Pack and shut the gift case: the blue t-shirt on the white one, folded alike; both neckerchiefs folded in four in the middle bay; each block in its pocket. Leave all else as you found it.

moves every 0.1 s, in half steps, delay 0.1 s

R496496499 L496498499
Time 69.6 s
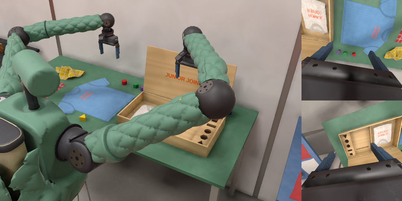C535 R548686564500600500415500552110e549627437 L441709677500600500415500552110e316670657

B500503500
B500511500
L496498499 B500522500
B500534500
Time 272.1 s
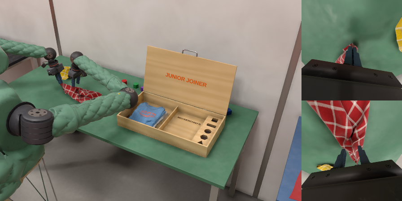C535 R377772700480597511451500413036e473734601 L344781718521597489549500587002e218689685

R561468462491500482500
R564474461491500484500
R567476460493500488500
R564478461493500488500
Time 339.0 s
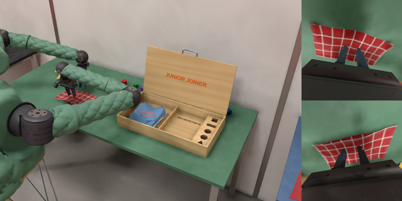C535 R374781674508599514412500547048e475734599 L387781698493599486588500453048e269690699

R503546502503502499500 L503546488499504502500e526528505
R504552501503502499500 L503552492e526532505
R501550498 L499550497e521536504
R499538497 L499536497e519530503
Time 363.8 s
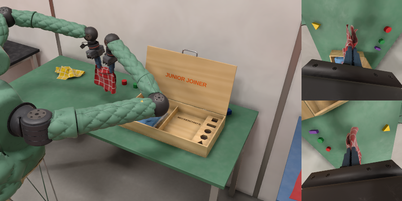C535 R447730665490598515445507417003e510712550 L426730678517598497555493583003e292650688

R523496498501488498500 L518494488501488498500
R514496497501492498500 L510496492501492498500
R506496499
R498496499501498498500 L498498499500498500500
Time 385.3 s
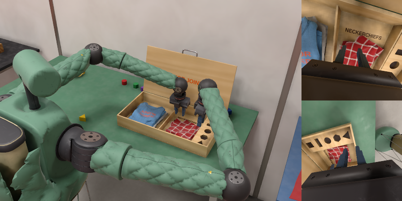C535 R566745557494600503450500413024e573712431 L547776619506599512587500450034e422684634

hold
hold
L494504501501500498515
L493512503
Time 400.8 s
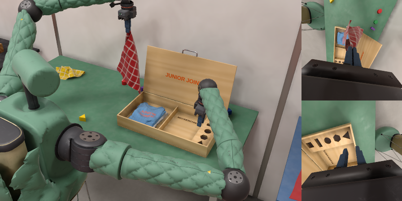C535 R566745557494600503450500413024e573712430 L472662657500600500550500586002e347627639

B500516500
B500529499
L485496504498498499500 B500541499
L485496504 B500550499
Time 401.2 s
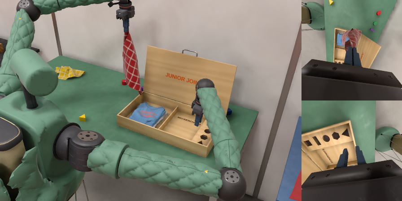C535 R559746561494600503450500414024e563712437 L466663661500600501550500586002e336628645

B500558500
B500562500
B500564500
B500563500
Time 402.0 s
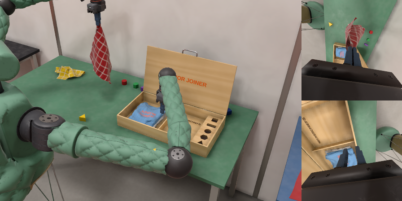C535 R516745586494600503450500414024e521712461 L422662687500600500550500587002e297627670

B500524500
hold
hold
hold
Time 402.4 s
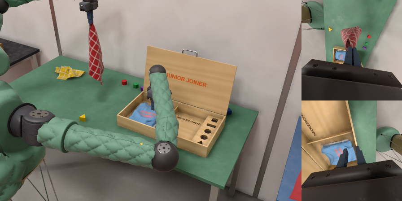C535 R508745591494600503450500414024e515712464 L415662691500600500550500587002e291627673

hold
hold
hold
hold
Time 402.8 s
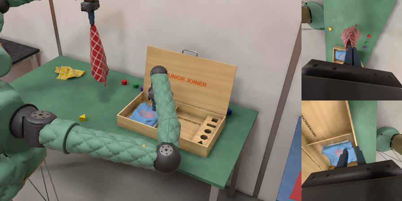C535 R509745590494600503450500414024e516712464 L416662691500600500550500587002e290627674

hold
hold
hold
hold
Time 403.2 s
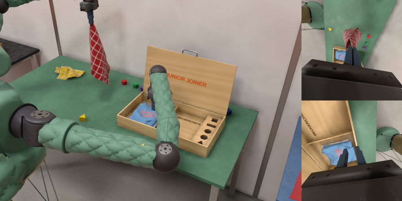C535 R509745590494600503450500414024e516712464 L416662691500600500550500587002e291627673

hold
hold
hold
hold
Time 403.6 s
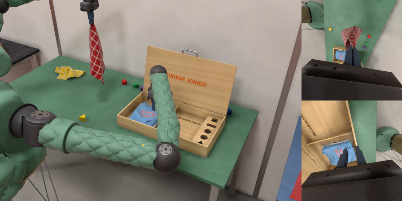C535 R509745590494600503450500414024e516712464 L416662691500600500550500587002e291627674

hold
hold
hold
hold
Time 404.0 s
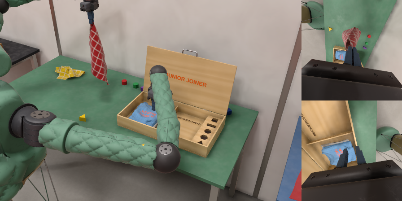C535 R509745590494600503450500414024e516712464 L416662691500600500550500587002e291627673

hold
hold
hold
hold
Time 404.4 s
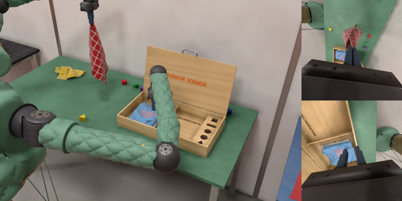C535 R509745590494600503450500414024e516712464 L416662691500600500550500587002e291627674

hold
hold
hold
hold
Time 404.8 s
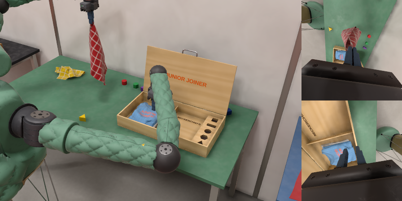C535 R509745590494600503450500414024e516712464 L416662691500600500550500587002e291627673

hold
hold
hold
hold
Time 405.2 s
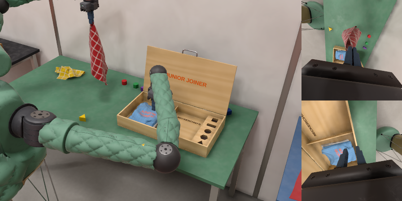C535 R509745590494600503450500414024e516712464 L416662691500600500550500587002e291627674

hold
hold
hold
hold
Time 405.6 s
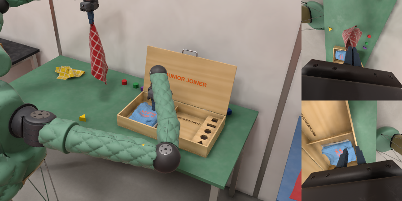C535 R509745590494600503450500414024e516712464 L416662691500600500550500587002e291627674

hold
hold
hold
hold
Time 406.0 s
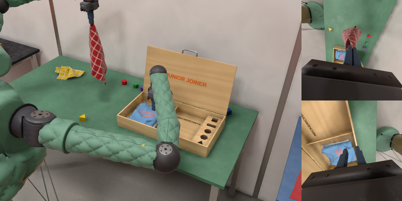C535 R509745590494600503450500414024e516712464 L416662691500600500550500587002e291627674

hold
hold
hold
hold
hold
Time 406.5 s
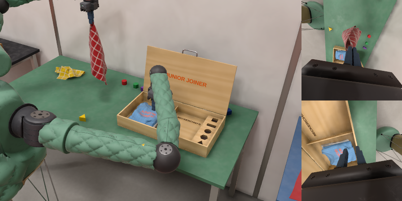C535 R509745590494600503450500414024e516712464 L416662691500600500550500587002e291627674

hold
hold
hold
hold
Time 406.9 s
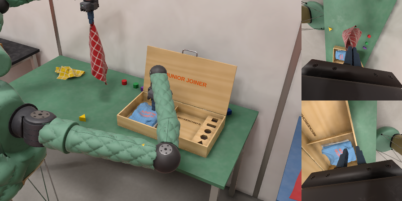C535 R509745590494600503450500414024e516712464 L416662691500600500550500587002e291627674

hold
R496494502 L493498507500506500500
R494494506 L489500517500512500500
R491492511 L486502529500520500500
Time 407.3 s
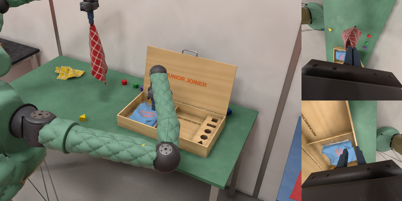C535 R509745591494600503450500414024e516712465 L415663692500600500554500584002e290628674

R487490513 L483502537500526500500
R486488514 L481502540500528500500
R488490514 L481504540500530500500e510522514
R488490514 L482504541500532500500e510522514
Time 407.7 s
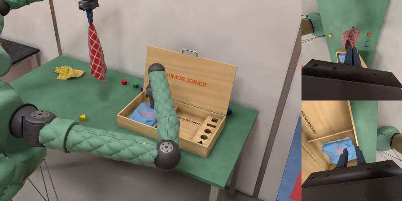C535 R507743595494600503450500414024e517713468 L412664702500600500572501569002e289633677

R486490514499500497500 L483504539501532498500e512526515
R486490514 L483506537501532498500e512526515
R487490516 L483508537500532500500
R487488516 L483506537500532500500
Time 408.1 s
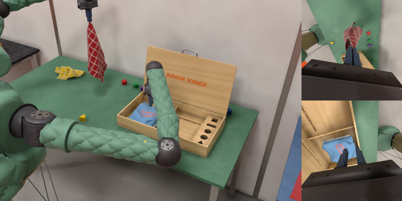C535 R504742598495600503450500414024e518713473 L409666711500600500587500550002e288637680

R486490514 L485508533500530500500
R485492516 L486508532500530500500
R485492516 L487508530500532500500e518522512
R486492514 L488508528501532498500e518518509
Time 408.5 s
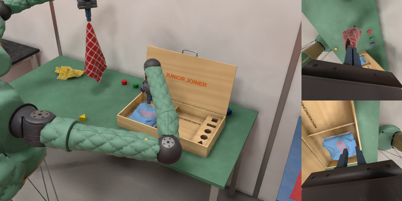C535 R502741601495600503450500414024e519714477 L407668717500600499595500531002e287641683

R484492513 L490510527501532498500
R482492517 L491512528503532499500
R482490519 L492512531503532499500
R482490519 L492516533503530499500
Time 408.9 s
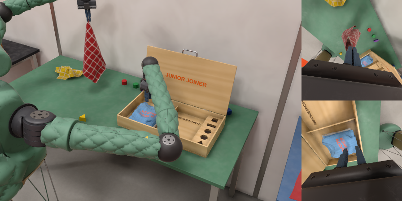C535 R499740605495600503450500414024e519714482 L406671724500600501600499507002e287645685

R480490520 L492518533504530501500e518522509
R477490521 L493520532506532499500e518520509
R478492519 L495520530506532499500e519522510
R477492521 L493522529504532498500e517524511
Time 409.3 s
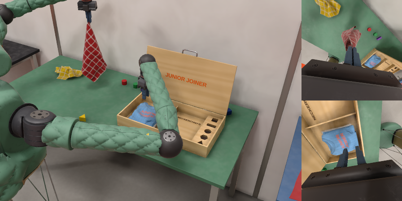C535 R495738609495600503450500414024e520715487 L405676731501600504599500484002e287648686

R476492522 L494524527504532498500
R476492522 L495526523504530498500
R476494522 L495526518506530499500
R473494526 L494526513506530499500
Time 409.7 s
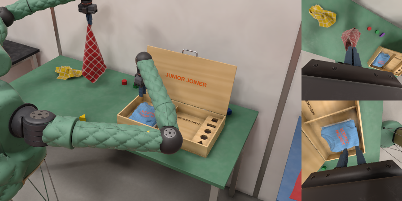C535 R490738614495600503450500414024e520715494 L404682736503600506592499462002e285653688

R468496530 L488530504506526499500
R460498538499498497500e501504563 L476538486505516496500
R460500543e501502568 L467540471505506496500e463520509
R468498530 L473528475
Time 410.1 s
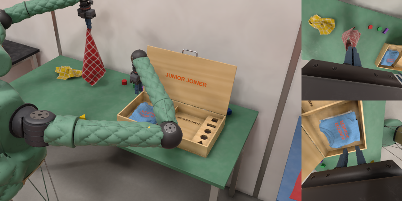C535 R483738622496600502450500413024e521715504 L400690734506599510587500450002e277657690

R487496508
hold
hold
hold
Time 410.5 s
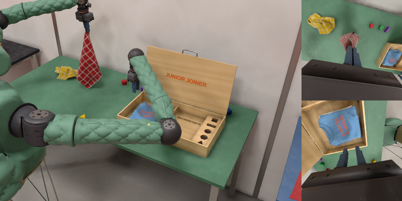C535 R482738623496600503450500413024e521715506 L400692733506599510587500450002e276657690

hold
R494496501 L492498502
R493496503 L492496502
R494496501 L494496501
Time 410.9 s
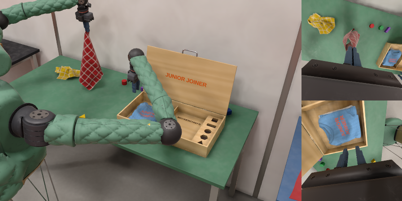C535 R482738624496600503450500413024e521715506 L399692733506599510587500450002e276657690

hold
hold
hold
hold
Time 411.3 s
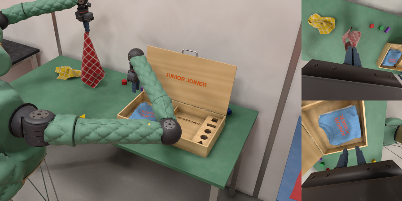C535 R482738624496600503450500413024e521715506 L399692733506599510587500450002e276657690

R494496501 L492500494
R482498517 L478514476501500498500
R469500532 L464528457504500498500
R462502540498500499500 L456536447504500498500e456516502
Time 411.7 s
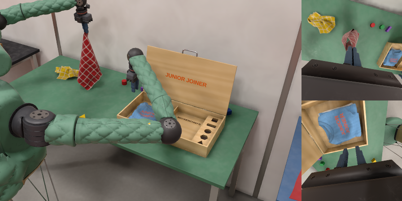C535 R478738629496600502450500413024e520716511 L394696727507599512587500450002e269659690

R463502538 L457538445504500498500e457516500
R462504540 L459538442502500497500e458520501
R464504541 L463540444502500497500e462524503
R464504541 L465546448504500498500e465524503
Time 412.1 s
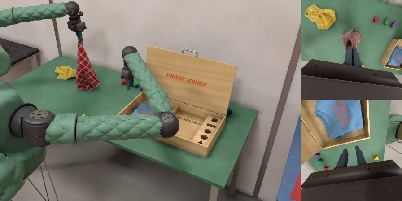C535 R471740636496600502450500413024e519717522 L388704717509599515587500450002e258662690

R461504541499500497500 L465550451504500498500e469526503
R462504540 L467552452e474524502
R462504540 L467554452501500498500
R465504539 L468554450504500498500
